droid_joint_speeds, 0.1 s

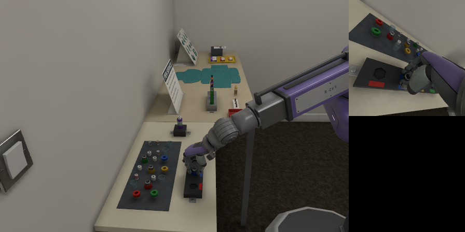R joints -32 73 75 -35 -50 62, 614 269 33, 1 -3 -100, 98 -22 2, 18, tips 15 30 122, 24 60 122, 5 65 123, -8 28 65, -17 31 57. Torso joints 697. Base. Camera 423 1030 671, 28 -84 -46, -96 -29 -6

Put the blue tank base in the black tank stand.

[0.00, 0.00, 0.000, 0.00, 0.00, 0.00, 0.97, -0.002, -0.078, 0.021, 0.003, 0.035, 0.008, 0.001, 0.047, 0.012, 0.000, 0.000, 0.000, 0.000, 0.000, 0.000, 0.000, 0.000, 0.000, 0.00]
